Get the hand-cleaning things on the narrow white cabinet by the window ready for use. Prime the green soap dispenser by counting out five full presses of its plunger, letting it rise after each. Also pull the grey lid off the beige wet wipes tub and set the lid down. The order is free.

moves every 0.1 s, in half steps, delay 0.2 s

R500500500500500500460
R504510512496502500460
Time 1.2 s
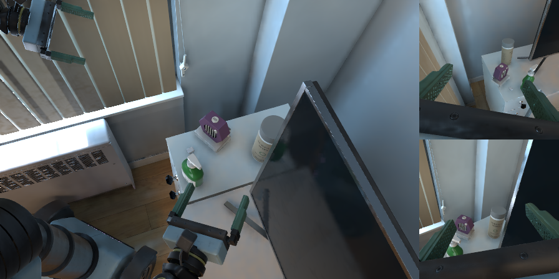C564 R514667301537518591589466470110e432679215 L435662394594534502493525403110e339688353

R511524532489508500460
R515542552481512499460
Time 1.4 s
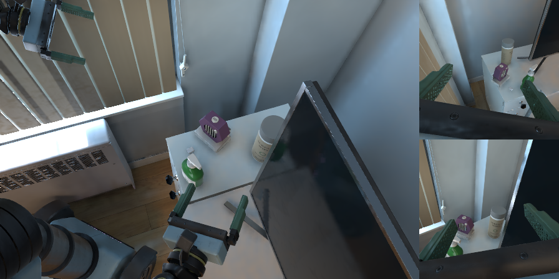C564 R515667301537518591589466470099e432679215 L435662394594534502493525403110e339688353

R514558565474514501460
R508566571469516503460
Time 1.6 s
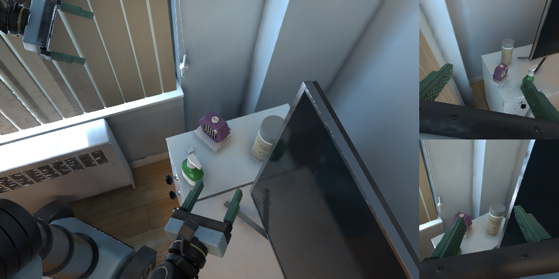C564 R516670306540522589588465469070e434680216 L435662394594534502493525403110e339688353

R497570570467516507460
R487570563467516513466
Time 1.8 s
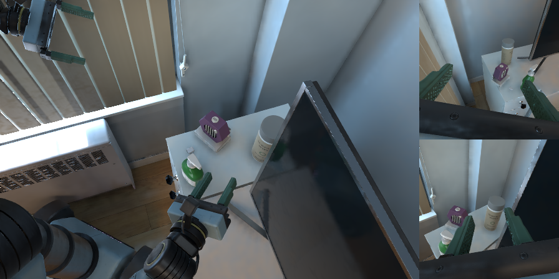C564 R517677313545531584587462468041e437684221 L435662394594534502493525403110e339688353

R477566555468514518500
R471560549469512520500
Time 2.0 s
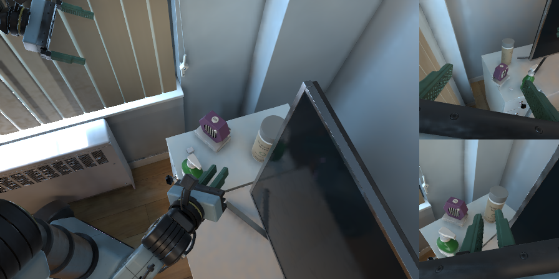C564 R516685321548543577586461468012e438690231 L435662394594534502493525403110e339688353

R465554542470508523500
R464544533473506526500
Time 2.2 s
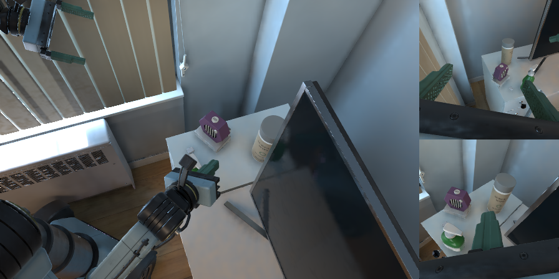C564 R514692327548555568587463468000e437694241 L435662394594534502493525403110e339688353

R464536527474506529500
R464528523477504532500
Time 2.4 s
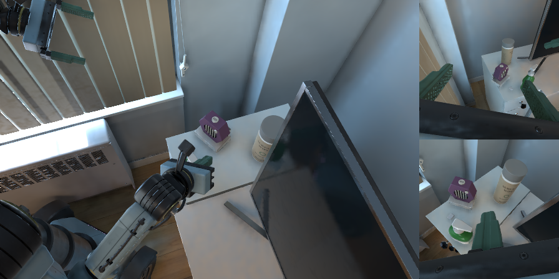C564 R510698331545566561589468469000e437696250 L435662394594534502493525403110e339688353

R467520520479502533500
R471512515481502533500e535500554
